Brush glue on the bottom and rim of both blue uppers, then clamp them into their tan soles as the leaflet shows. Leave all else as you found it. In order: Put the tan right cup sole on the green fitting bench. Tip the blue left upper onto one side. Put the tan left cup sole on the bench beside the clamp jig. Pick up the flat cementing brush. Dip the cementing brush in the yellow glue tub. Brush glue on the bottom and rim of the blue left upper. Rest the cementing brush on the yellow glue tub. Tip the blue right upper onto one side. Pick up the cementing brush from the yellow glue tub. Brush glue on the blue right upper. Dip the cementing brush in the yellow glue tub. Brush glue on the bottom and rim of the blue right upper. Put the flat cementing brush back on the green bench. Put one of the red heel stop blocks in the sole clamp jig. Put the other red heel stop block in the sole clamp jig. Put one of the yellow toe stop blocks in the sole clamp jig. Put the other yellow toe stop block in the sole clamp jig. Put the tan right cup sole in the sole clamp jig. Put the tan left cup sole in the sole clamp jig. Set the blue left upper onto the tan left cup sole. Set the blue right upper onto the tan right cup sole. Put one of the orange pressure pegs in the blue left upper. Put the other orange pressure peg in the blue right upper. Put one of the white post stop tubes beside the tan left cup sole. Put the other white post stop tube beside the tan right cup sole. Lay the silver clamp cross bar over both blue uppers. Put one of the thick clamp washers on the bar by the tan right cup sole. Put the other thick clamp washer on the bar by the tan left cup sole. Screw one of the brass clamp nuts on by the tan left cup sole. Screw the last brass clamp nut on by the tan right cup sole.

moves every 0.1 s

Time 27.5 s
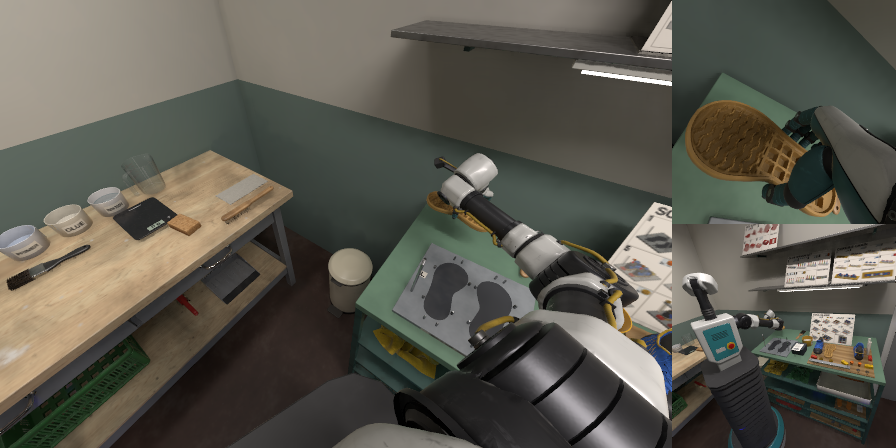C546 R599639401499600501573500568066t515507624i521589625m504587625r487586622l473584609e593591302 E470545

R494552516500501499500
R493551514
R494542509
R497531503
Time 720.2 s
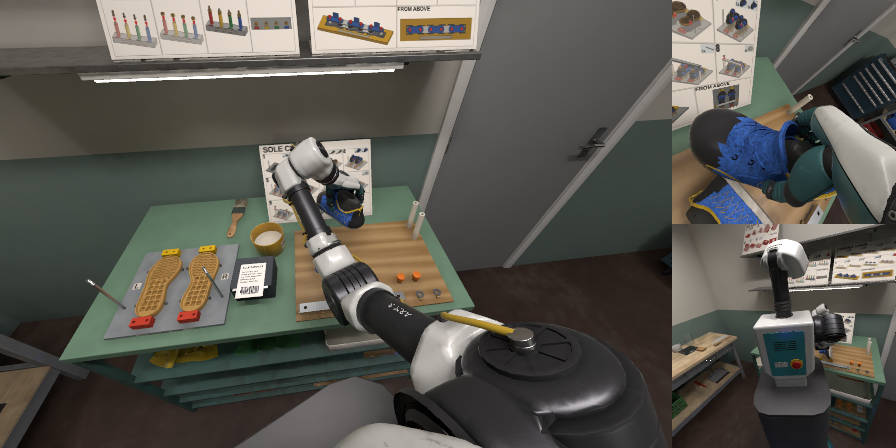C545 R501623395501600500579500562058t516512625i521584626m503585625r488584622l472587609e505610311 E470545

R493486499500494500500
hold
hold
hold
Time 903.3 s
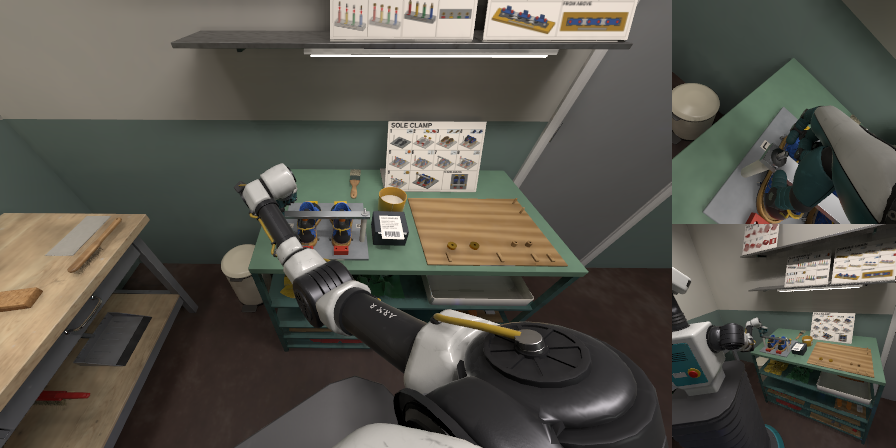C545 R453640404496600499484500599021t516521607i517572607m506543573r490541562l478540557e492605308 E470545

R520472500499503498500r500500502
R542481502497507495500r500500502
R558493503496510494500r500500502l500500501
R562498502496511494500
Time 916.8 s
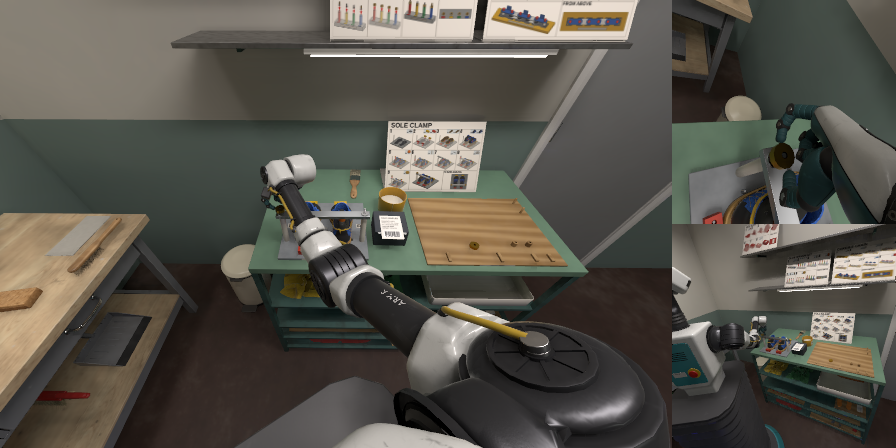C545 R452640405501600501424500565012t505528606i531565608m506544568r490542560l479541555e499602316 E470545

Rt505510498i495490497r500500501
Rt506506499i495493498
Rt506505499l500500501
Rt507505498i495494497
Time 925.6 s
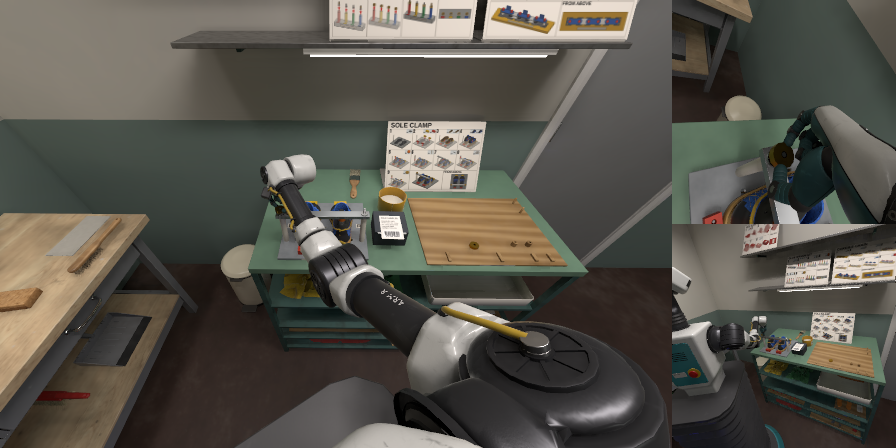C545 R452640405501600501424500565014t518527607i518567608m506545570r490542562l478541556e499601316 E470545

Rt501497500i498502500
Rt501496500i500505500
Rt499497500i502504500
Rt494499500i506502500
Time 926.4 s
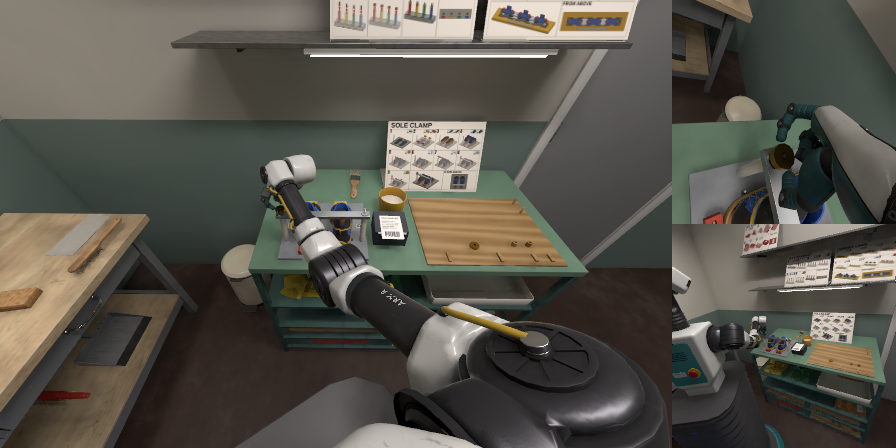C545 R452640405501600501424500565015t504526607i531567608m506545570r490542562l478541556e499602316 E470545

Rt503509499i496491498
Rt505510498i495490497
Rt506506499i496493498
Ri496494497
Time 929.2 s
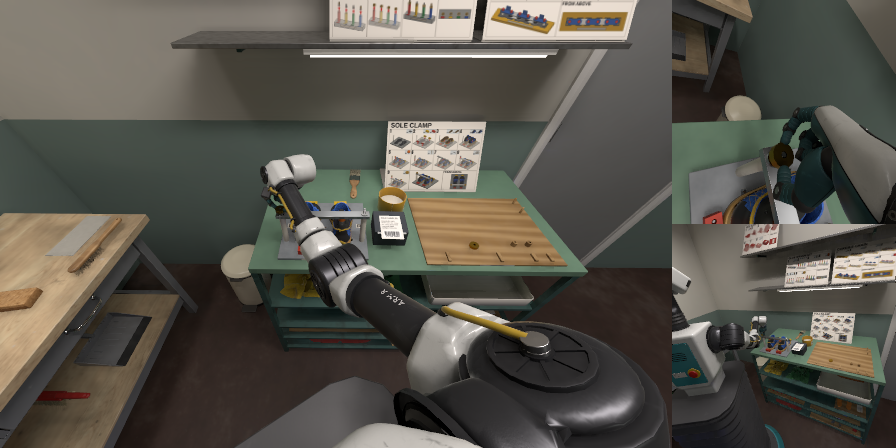C545 R452640405501600502424500565013t513528607i523568609m506545570r490542562l478541556e499601316 E470545

Rt507506496
Rt506506497i497492497
Rt502498499i497500499
Rt501497500i498503500
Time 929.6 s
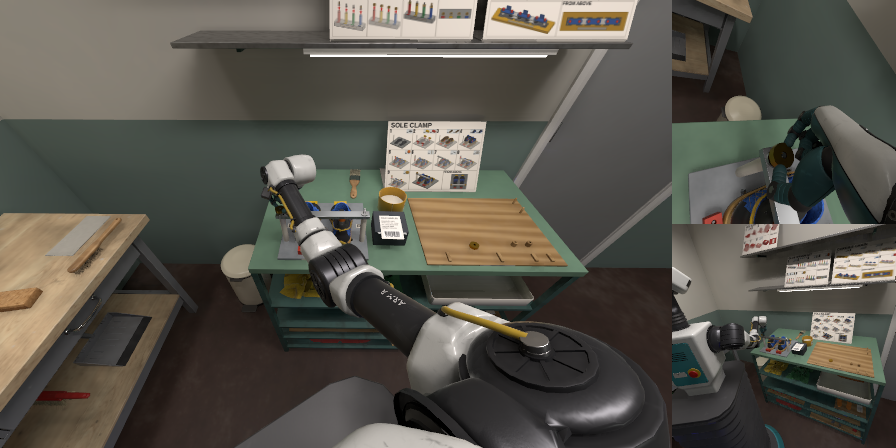C545 R452641405501600501424500565015t518526607i518567608m506545570r490542562l478541556e499602316 E470545

Rt500496500i499505500
Rt498497500i502504500
Rt493499500i507501500
Rt489501500i512498500
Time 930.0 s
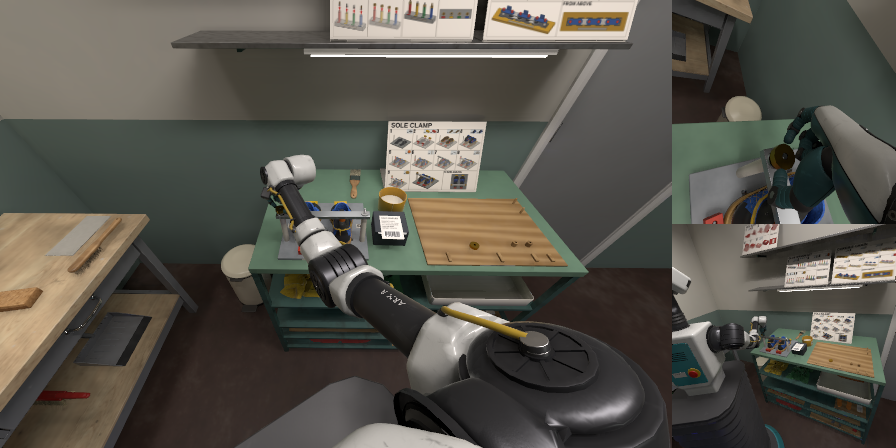C545 R452641405501600501424500565020t514523607i522571609m506545570r490542562l478541556e499602316 E470545

Rt487503500i512496500
Rt492504500i507495500
Rt499507499i501493498
Rt504509498i496491497
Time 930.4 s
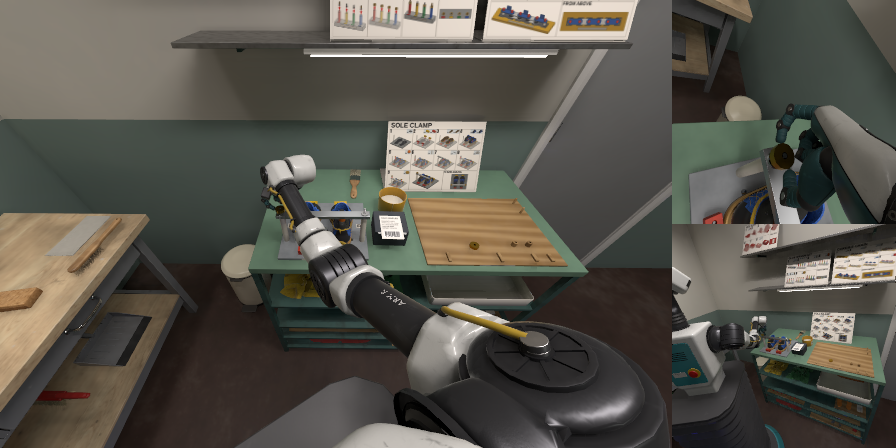C545 R452641405501600501424500565011t505529606i531565608m506545570r490542562l478541556e499602316 E470545

Rt506510498i495491497
Rt506506499
Rt507506499i495493498
Rt508505498i495494497
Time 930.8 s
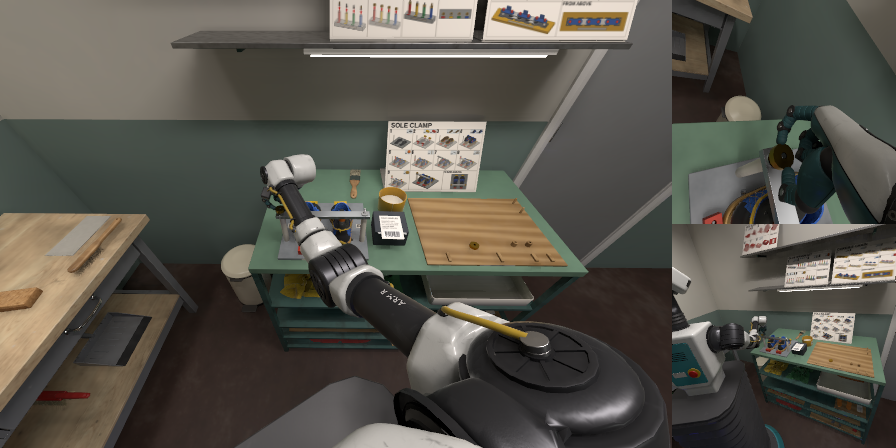C545 R452640405501600502424500565011t507529607i529565609m506545570r490542562l478541556e499602316 E470545

Rt508505497i494494496
Rt509505497i494493496
Rt509505496i494493496
Rt508506496i495492496
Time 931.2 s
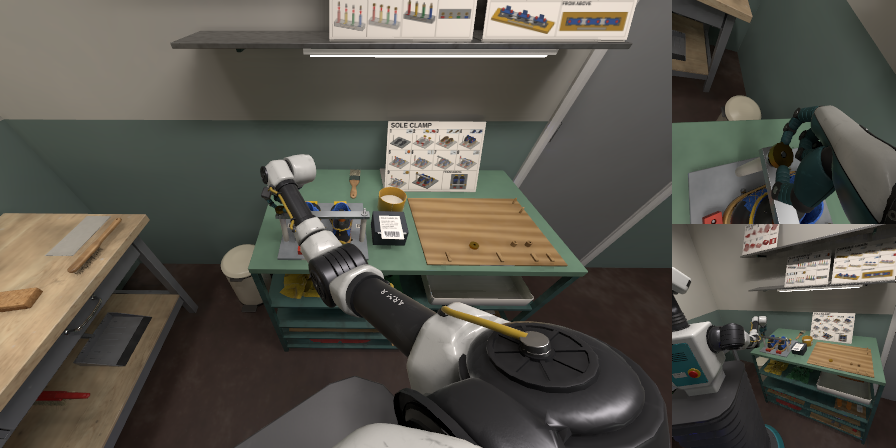C545 R452640405501600501424500565013t515528607i522568609m506545570r490542562l478541556e499601316 E470545

Ri495492496
Rt504506497
Rt501498500i498501500
Rt501496500i500504500
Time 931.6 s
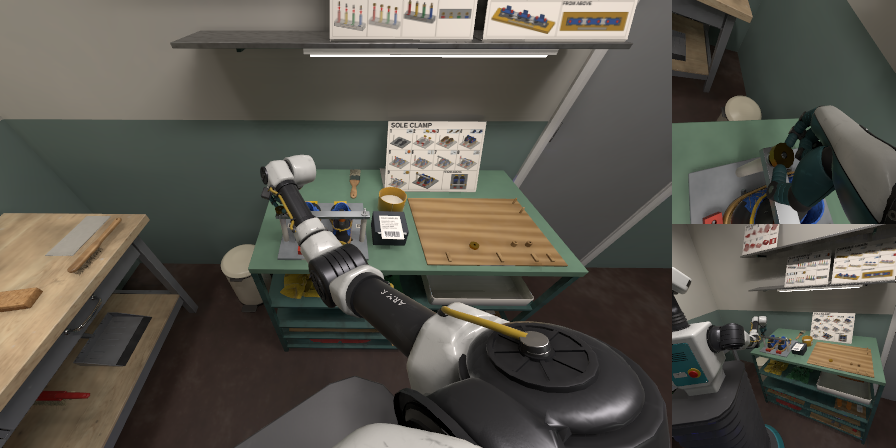C545 R452641405501600501424500565015t518526607i517568608m506545570r490542562l478541556e499602316 E470545

Rt499496500i501505500
Rt495498500i505503500
Rt490500500i510500500
Rt487502500i512496500
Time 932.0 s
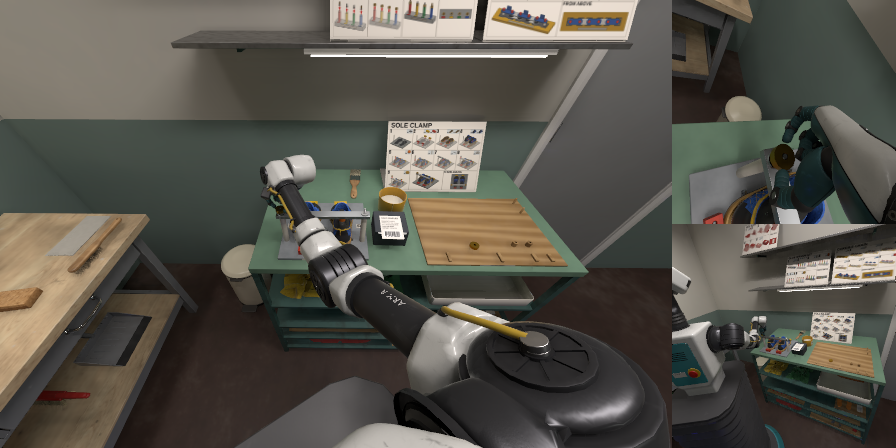C545 R452641405501600501424500565019t511523607i525571608m506545570r490542562l478541556e499602316 E470545

Rt490503500i510495500
Rt496505499i504494499
Rt503508499i498492498
Rt505510498i494490497
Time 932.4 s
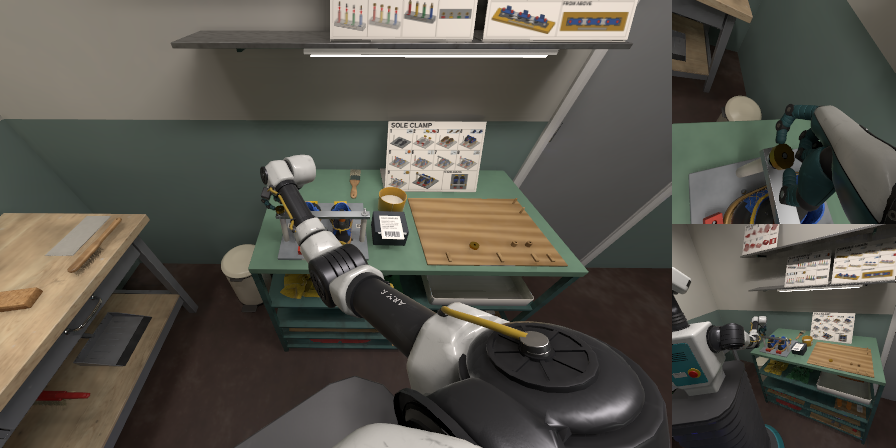C545 R452641405501600501424500565010t506529606i530564608m506545570r490542562l478541556e499602316 E470545

Rt506507499
Rt506506499i495493498
Rt507506498i495494497
Rt508506497i495494496
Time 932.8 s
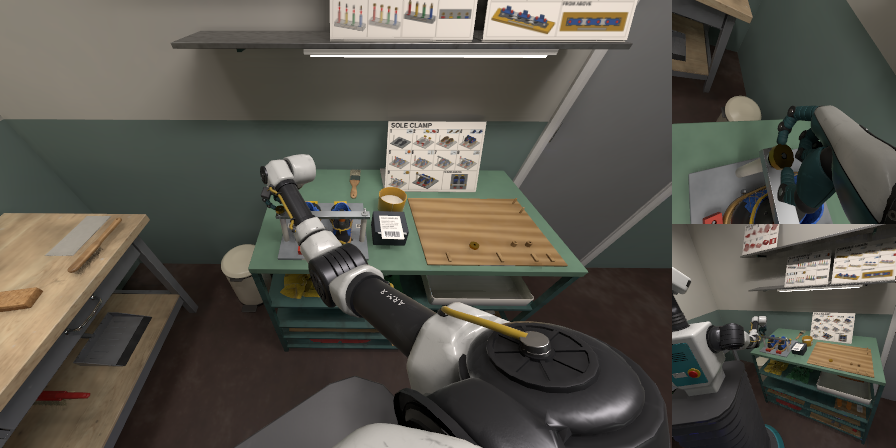C545 R452640405501600501424500565011t508529607i528565609m506545570r490542562l478541556e499601316 E470545

Rt508505497i494494496
Rt509505497i494493496
Ri494492496
Rt507506496i495492496
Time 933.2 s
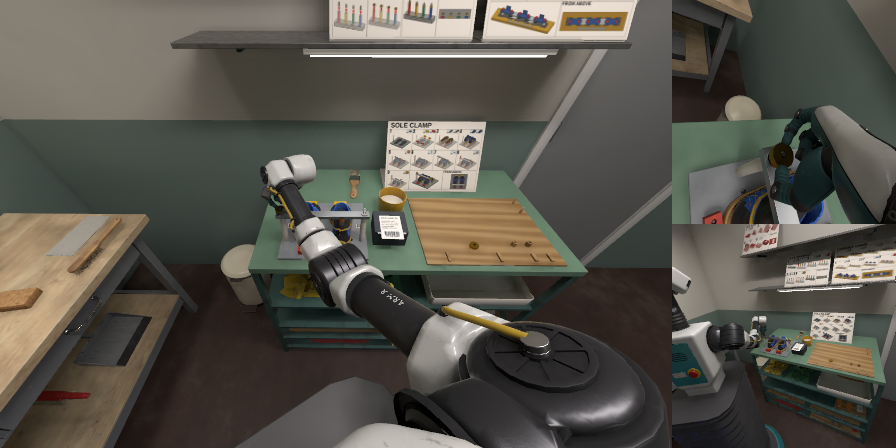C545 R452640405501600501424500565014t516527607i521567609m506545570r490542562l478541556e499601316 E470545

hold
Rt502498500i498500500
Rt500496500i499504500
Rt500496500i500505500
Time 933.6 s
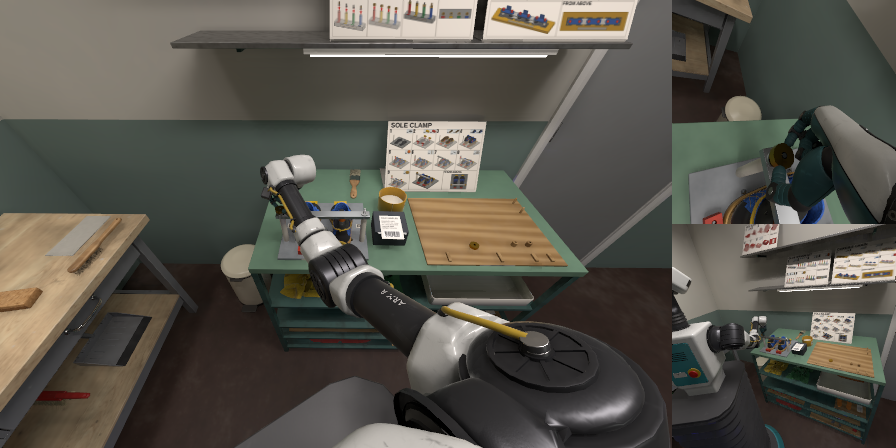C545 R452641405501600501424500565018t518524607i518569608m506545570r490542562l478541556e499602316 E470545

Rt497498500i503504500
Rt492500500i508500500
Rt488502500i512497500
Rt488503500i512495500
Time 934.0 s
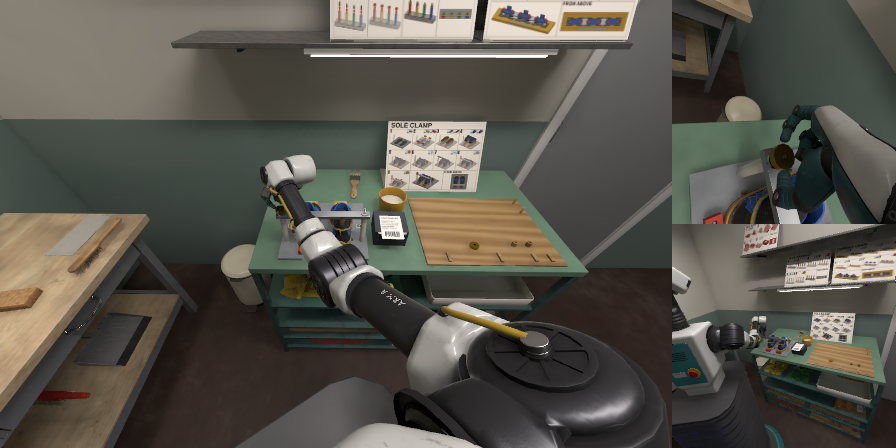C545 R452641405501600501424500565018t509524607i528570608m506545570r490542562l478541556e499602316 E470545

Rt493504499i506495499
Rt500507499i499493498
Rt505509498i495491497
Rt507508499i495492498
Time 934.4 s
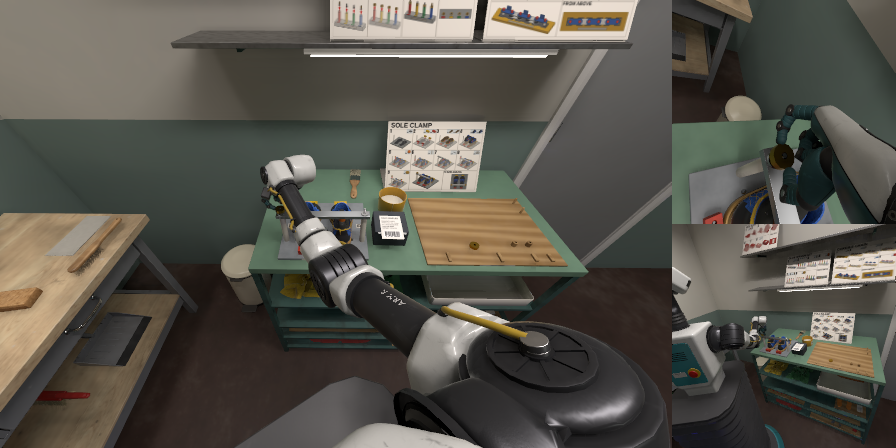C545 R452640405501600501424500565010t505530606i530564608m506545570r490542562l478541556e499602316 E470545

Rt506506499
Rt507506499i495493498
Rt507505498i494494497
Rt508505497
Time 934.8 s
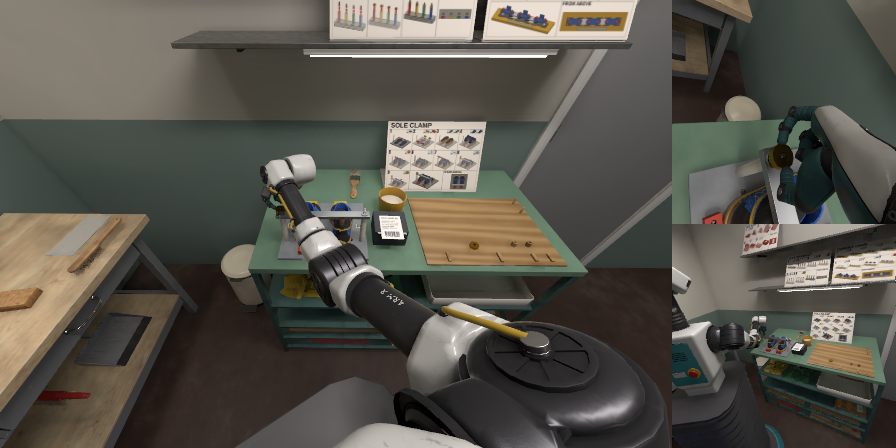C545 R452640405501600502424500565011t509529608i527566609m506545570r490542562l478541556e499601316 E470545

Rt508505497i494493496
Rt508505496i494492496
Rt508506496
Ri496492496
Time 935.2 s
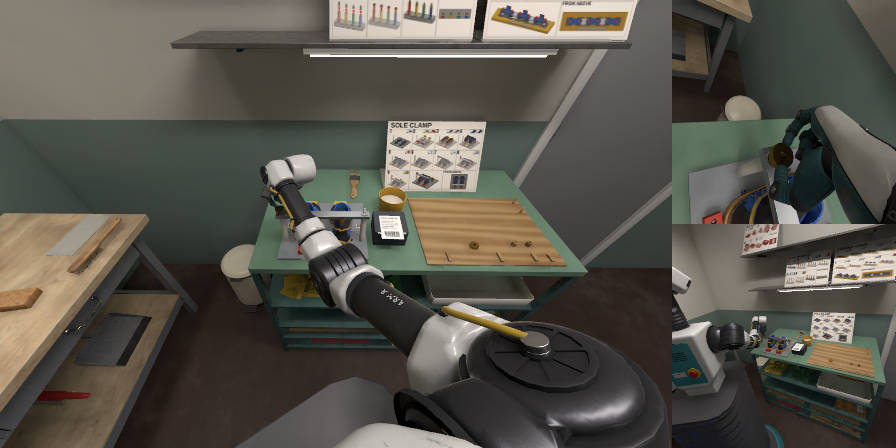C545 R452640405501600501424500565014t517527607i520567609m506545570r490542562l478541556e499601316 E470545

Rt502498499i497500499
Rt501497500i498502500
Rt501496500i500505500
Rt499497500i501504500
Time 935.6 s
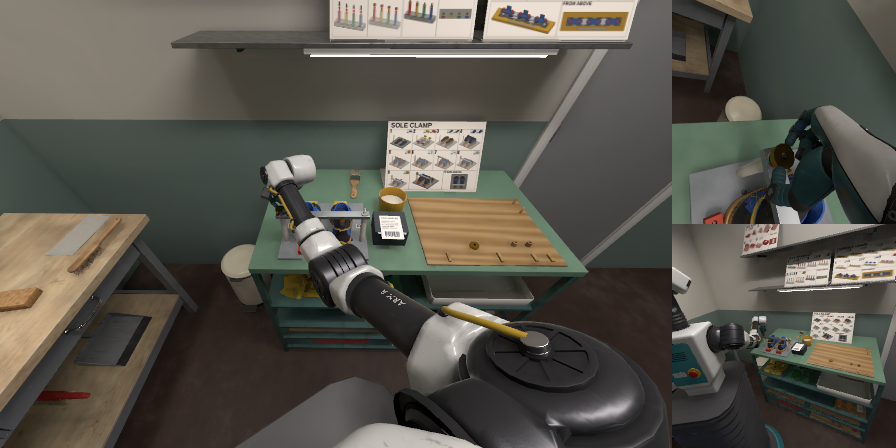C545 R452641405501600501424500565019t518524607i518570608m506545570r490542562l478541556e499602316 E470545

Rt494499500i506502500
Rt489501500i511498500
Rt487503500i512496500
Rt491503500i508495500
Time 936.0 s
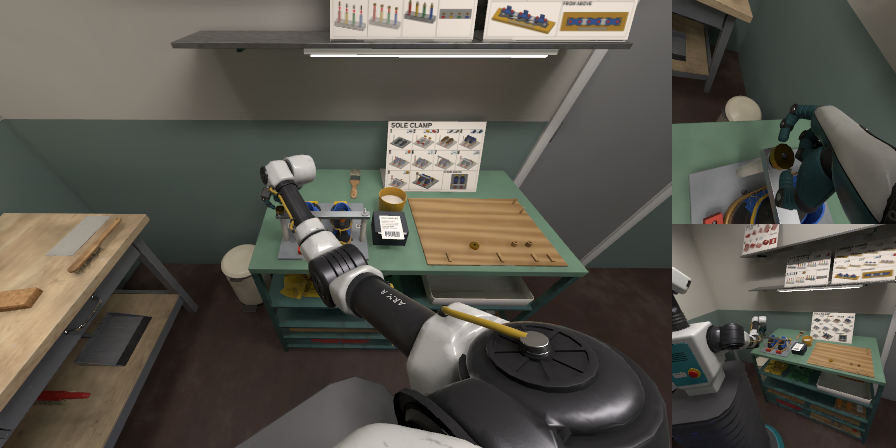C545 R452641405501600501424500565017t506525607i530569608m506545570r490542562l478541556e499602316 E470545

Rt497506500i502494499
Rt503509499i497491498
Rt506510498i495490497
Rt506506499i495493498
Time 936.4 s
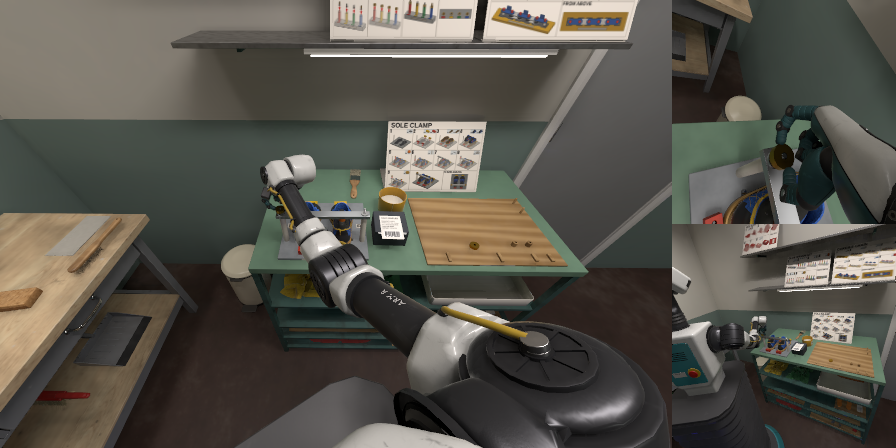C545 R452640405501600501424500565009t505530607i530564608m506545570r490542562l478541556e499602316 E470545

Rt507506498
Rt508505498i495494497
Rt508505497i495494496
Rt508505497i494493496
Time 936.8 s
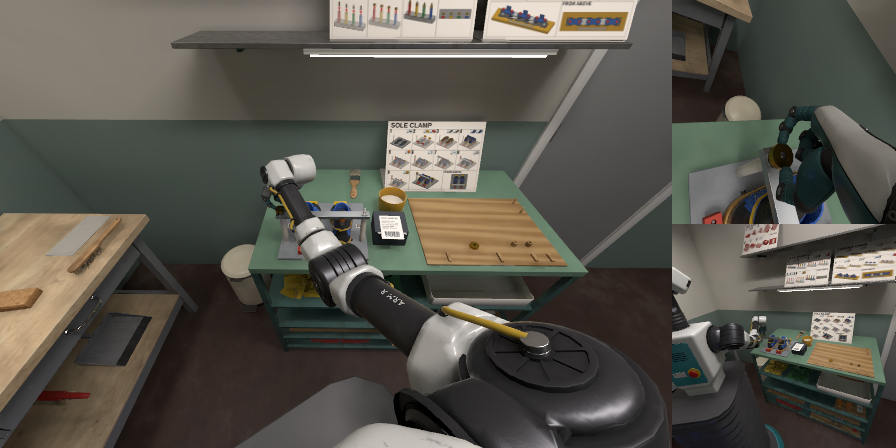C545 R452640405501600501424500565012t510529608i527566609m506545570r490542562l478541556e499601316 E470545

Rt508505496i493493496
Rt508505496i494492496
Rt507506496i496492496
Ri498492497
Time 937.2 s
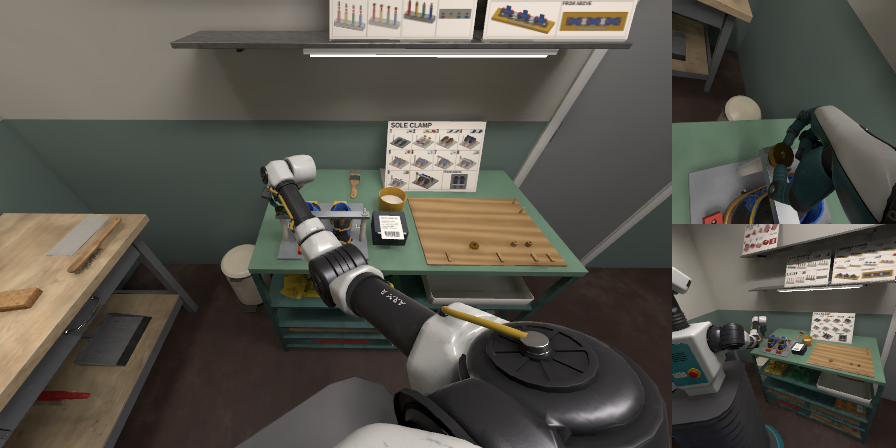C545 R452641405501600501424500565014t518527607i519567609m506545570r490542562l478541556e499602316 E470545

Rt501498499i498501499
Rt501496500i499504500
R499498498t500496500i500505500
Rt496498500i504503500
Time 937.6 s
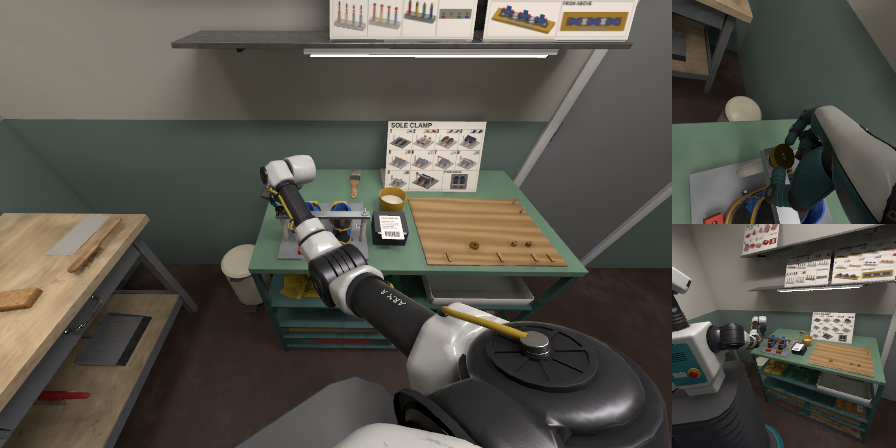C545 R452641405501600501424500565020t519523606i518571608m506545570r490542562l478541556e499602316 E470545

Rt491500500i509500500
Rt487502500i512497500
Rt489503500i511496500
Rt495504500i505494499
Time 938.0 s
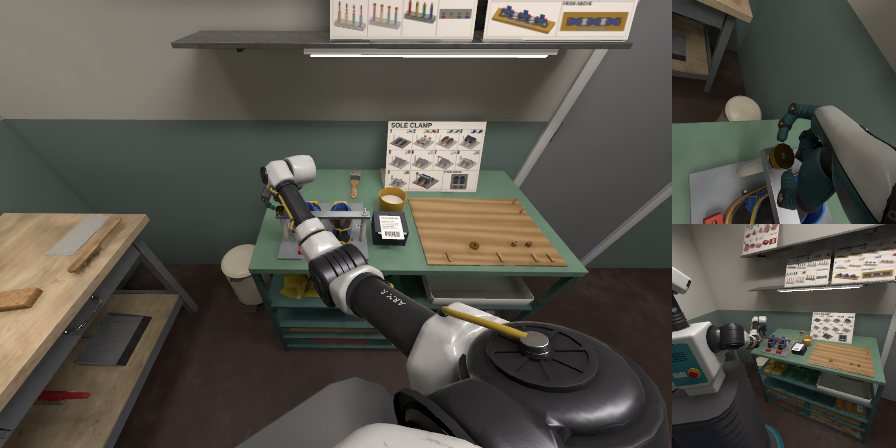C545 R452641405501600501424500565016t505525606i531568608m506545570r490542562l478541556e499602316 E470545

Rt501508499i498492498
Rt505510498i495490497
Rt506508499i495492498
Rt506506499
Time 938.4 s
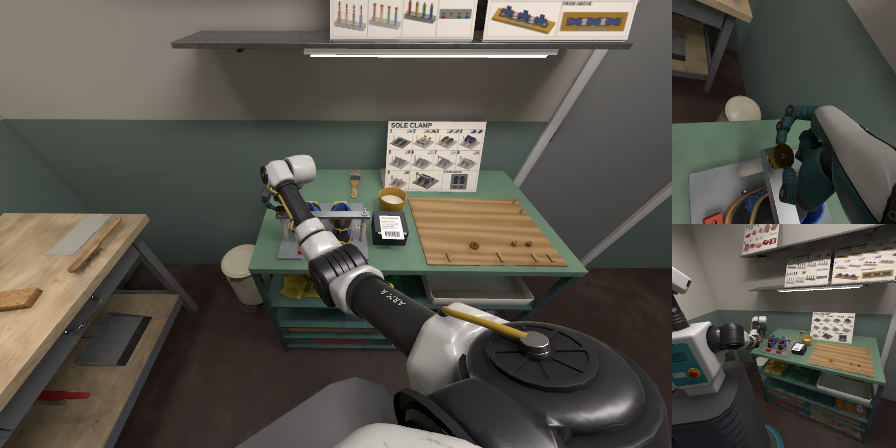C545 R452640405501600502424500565010t506529607i530564608m506545570r490542562l478541556e499602316 E470545

Rt507505498i495494497
Rt507505497i494494496
Rt508505497i493494496
Rt509505497i494493496
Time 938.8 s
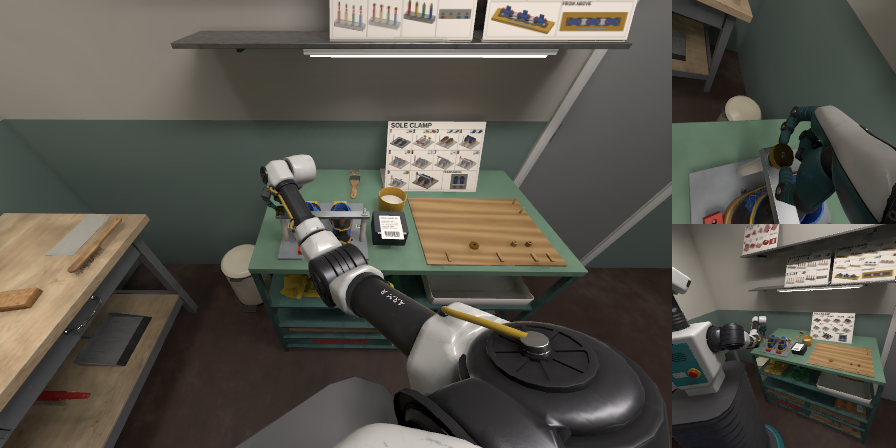C545 R452640405501600501424500565012t511529608i525567609m506545570r490542562l478541556e499602316 E470545

Rt508505496i494492496
Rt507506496
Rt506506497i497491497
Rt502498500i498500500
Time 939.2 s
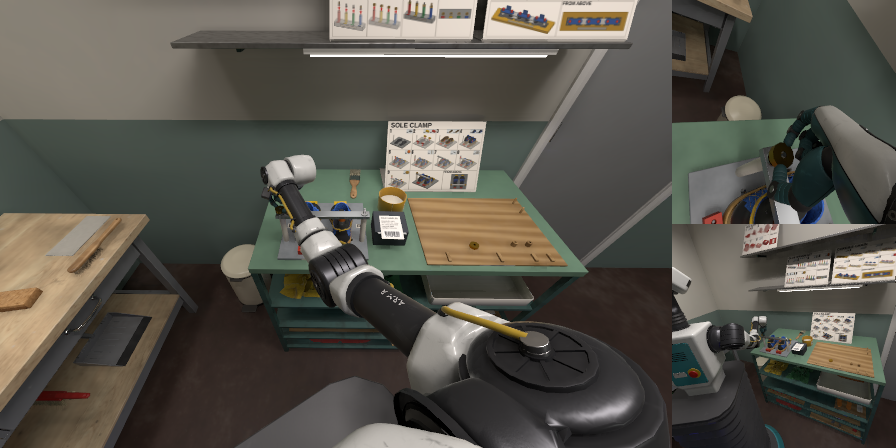C545 R452641405501600501424500565014t518527607i519567609m506545570r490542562l478541556e499602316 E470545

Rt501497500i498503500
Rt500496500i499505500
Rt498497499i502504499
Rt493499500i507501500
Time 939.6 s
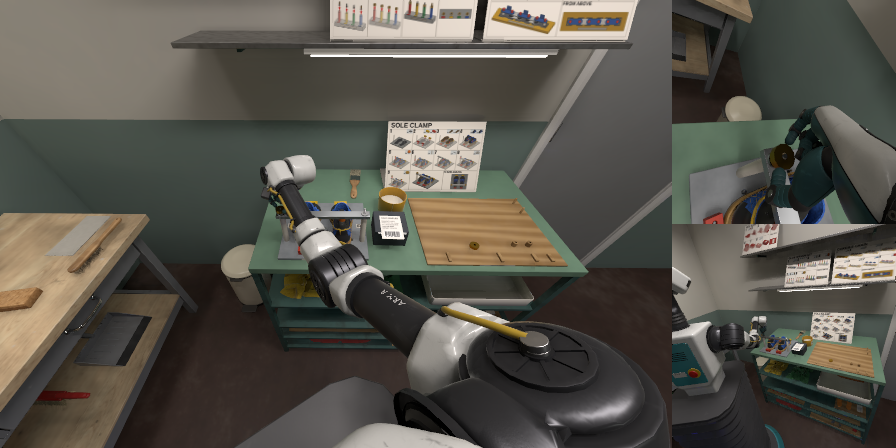C545 R452641405501600501424500565020t517523606i519572608m506545570r490542562l478541556e499602316 E470545

Rt488501500i511498500
Rt487503500i512496500
Rt492504500i507495500
Rt499507499i501493499
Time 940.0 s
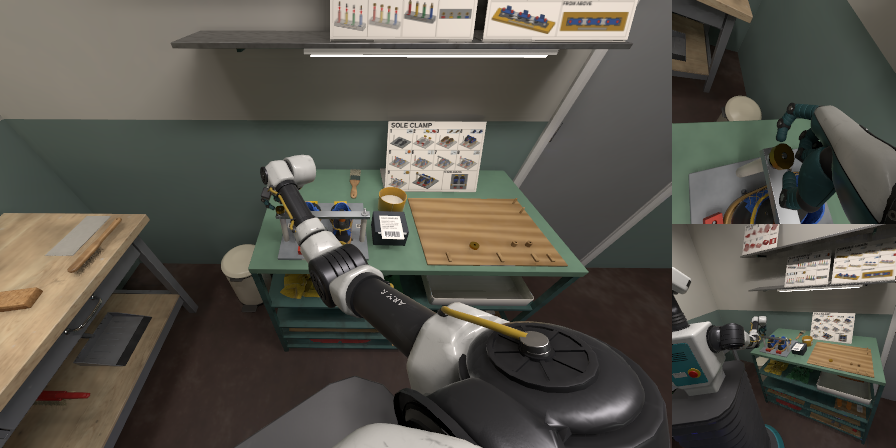C545 R452641405501600501424500565015t504526607i531567608m506545570r490542562l478541556e499602316 E470545

Rt504509499i496491498
Rt506510498i495491497
Rt506506499
Rt507505498i495493497
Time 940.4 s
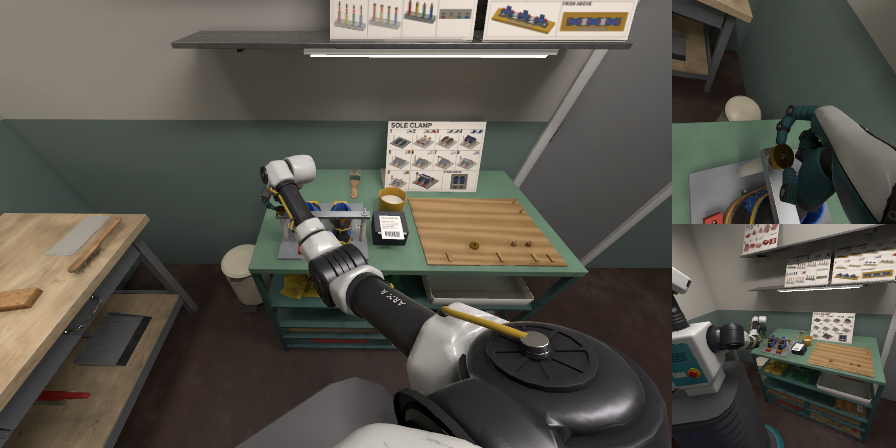C545 R452640405501600502424500565010t506530607i530564609m506545570r490542562l478541556e499602316 E470545

Rt508505498i495494497
Rt508505498i494494497
Rt509505497i494493496
Rt509505497i494493496
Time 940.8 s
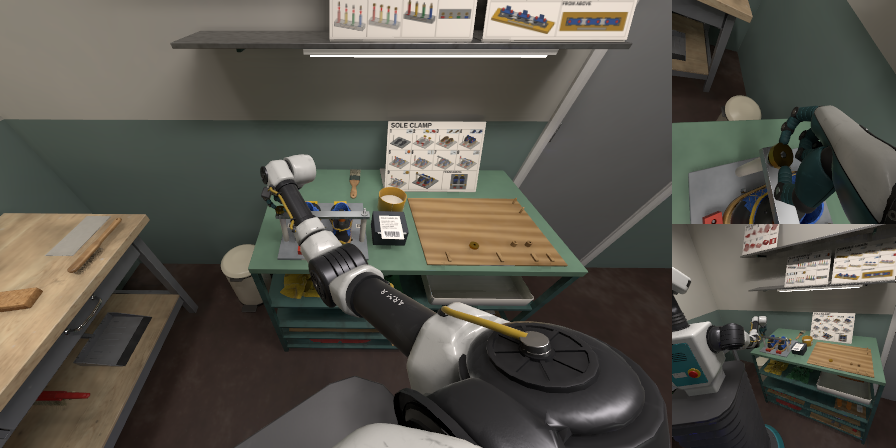C545 R452640405501600501424500565013t512528608i524567609m506545570r490542562l478541556e499601316 E470545

Rt508505497i494492496
Rt507506496
Ri497492497
Rt501498499i498501499
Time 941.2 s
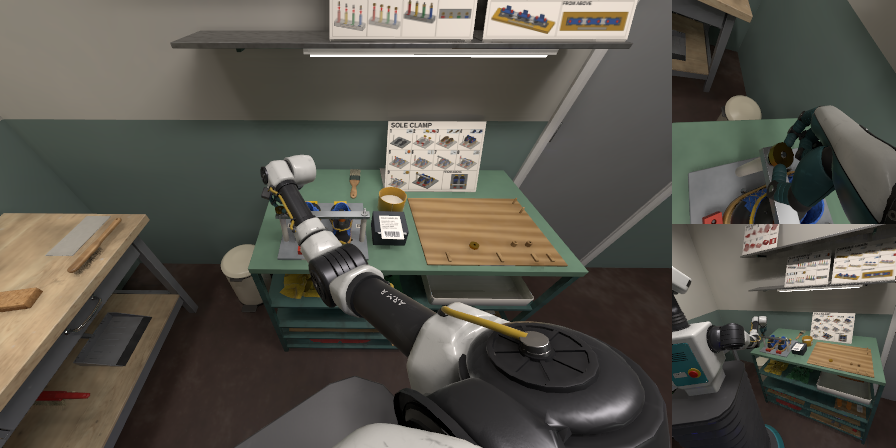C545 R452641405501600501424500565014t519527607i518567609m506545570r490542562l478541556e499602316 E470545

Rt500496500i499505500
Rt499496500i501505500
Rt495498500i505503500
Rt490500500i510499500
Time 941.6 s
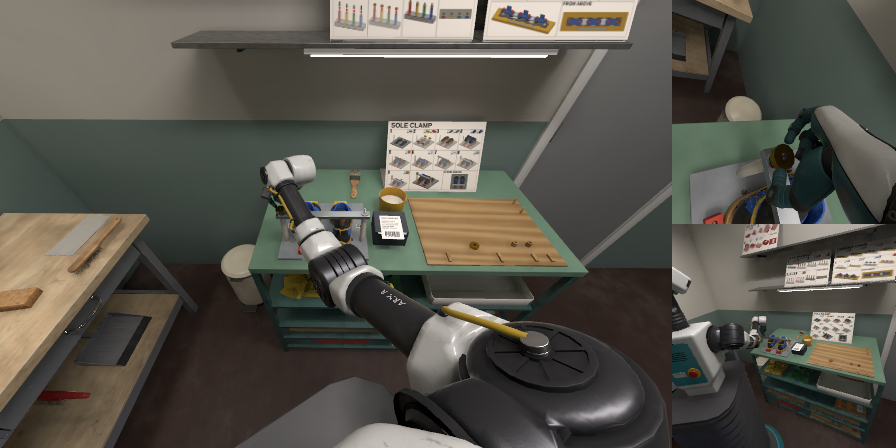C545 R452641405501600501424500565020t515523606i520572608m506545570r490542562l478541556e499602316 E470545

Rt487502500i512496500
Rt490503500i510495500
Rt496505500i503494499
Rt502508499i498492498
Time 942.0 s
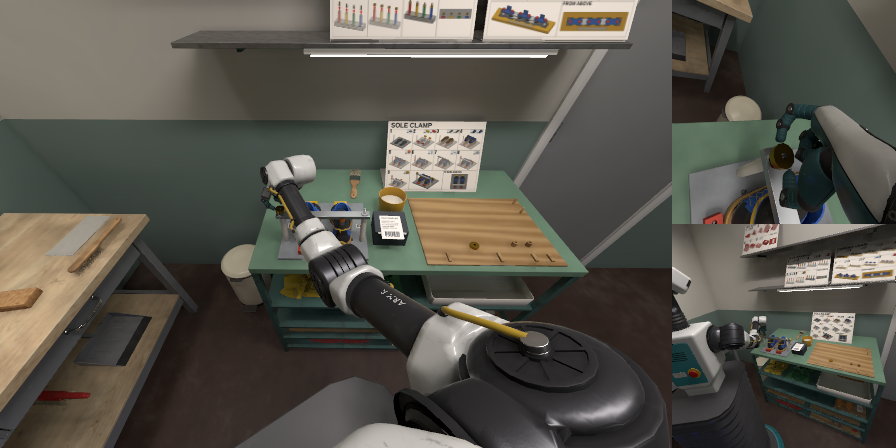C545 R452641405501600501424500565013t504527606i531566608m506545570r490542562l478541556e499602316 E470545

Rt505510498i495490497
Rt506507499
Rt506506499i495493498
Rt507505498
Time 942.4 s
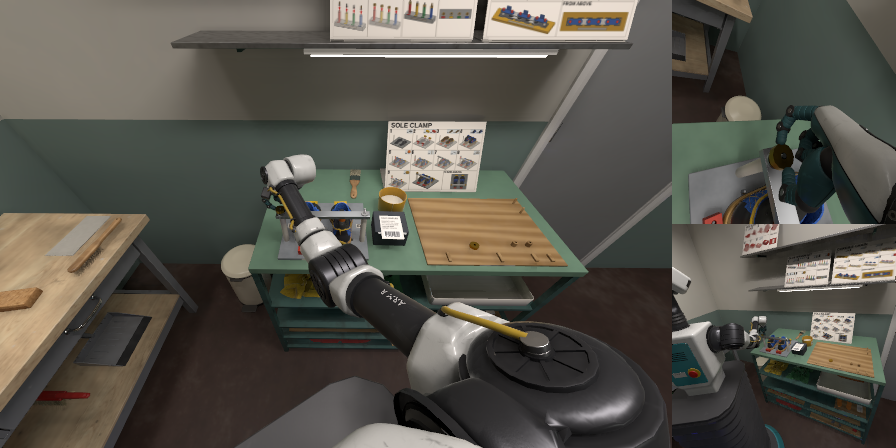C545 R452640405501600502424500565010t507529607i529564609m506545570r490542562l478541556e499602316 E470545

Rt508505498i494494497
Rt509505497i494494496
Rt509505497i493493496
Rt508505496i494492496
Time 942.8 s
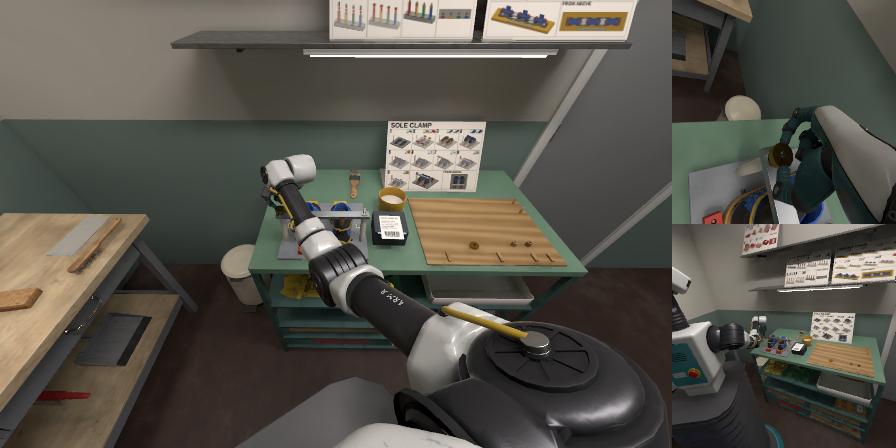C545 R452640405501600501424500565013t514528608i523568609m506545570r490542562l478541556e499601316 E470545

Rt507506496i495492496
hold
Rt502498499i498500499
Rt501496500i499504500
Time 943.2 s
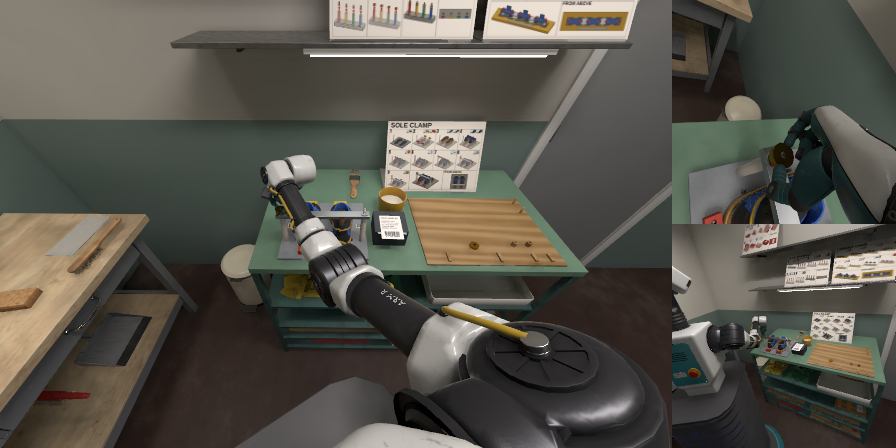C545 R452641405501600501424500565015t518526606i518568608m506545570r490542562l478541556e499602316 E470545

Rt500496500
Rt497497500i503503500
Rt492500500i508501500
Rt488502500i512498500
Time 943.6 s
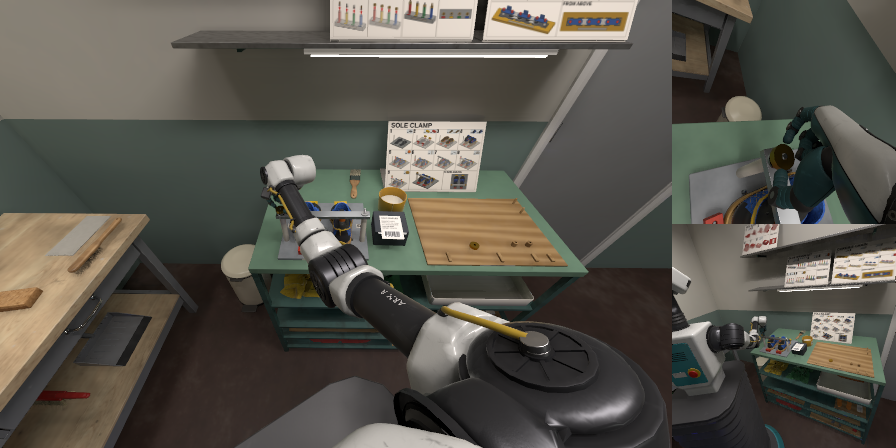C545 R452641405501600501424500565020t513523607i523571609m506545570r490542562l478541556e499602316 E470545

Rt488503500i512496500
Rt493504500i506495500
Rt500507499i500492498
Rt505510498i495490497
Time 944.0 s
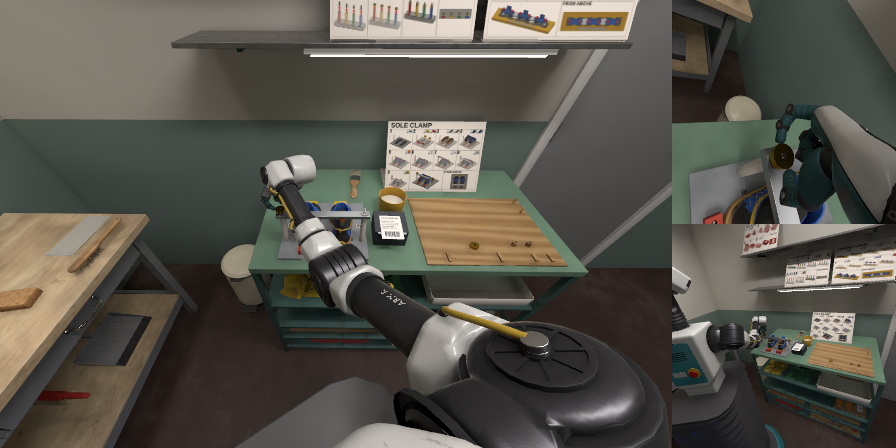C545 R452641405501600501424500565011t505529606i531564608m506545570r490542562l478541556e499602316 E470545

Rt507508498i495492497
Rt506506499i495493498
Rt507506498i495494497
Rt507505498i494494497
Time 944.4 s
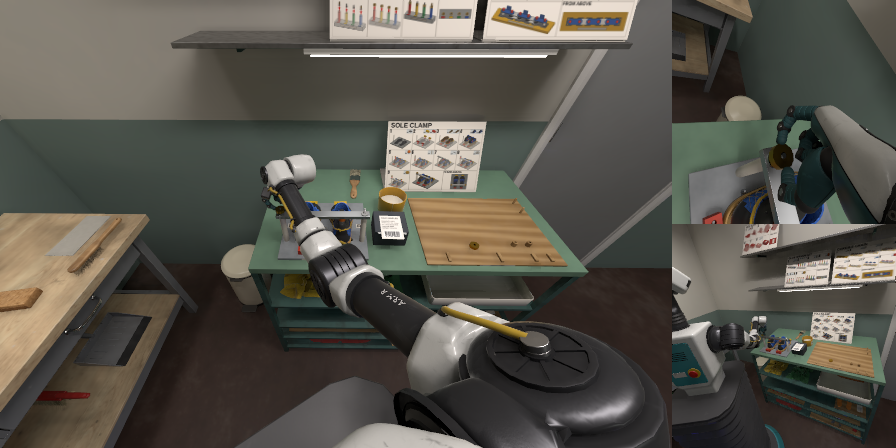C545 R452640405501600501424500565011t508529607i529565609m506545570r490542562l478541556e499602316 E470545

Rt508505497i494494496
Rt508505497i493493496
Rt508505497i494492496
Rt507506497i495492496
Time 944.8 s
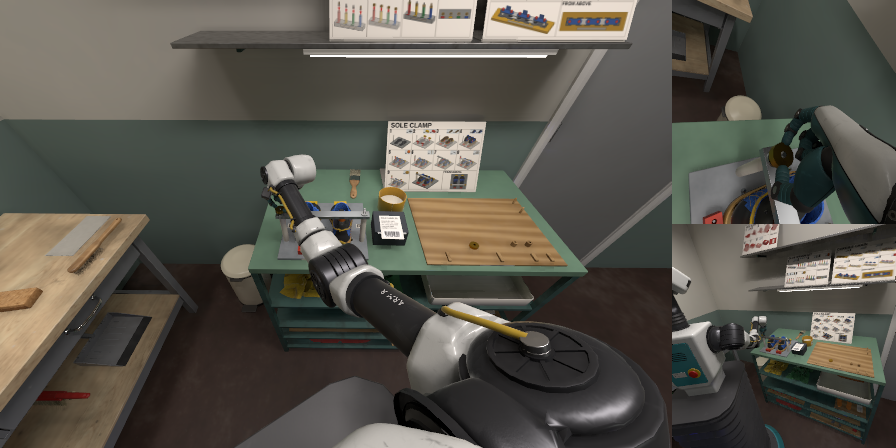C545 R452641405501600501424500565013t515528607i521568609m506545570r490542562l478541556e499601316 E470545

Rt506506496i497491496
Rt502498499i497499499
Rt501497500i499502500
R499498498t501496500i500505500
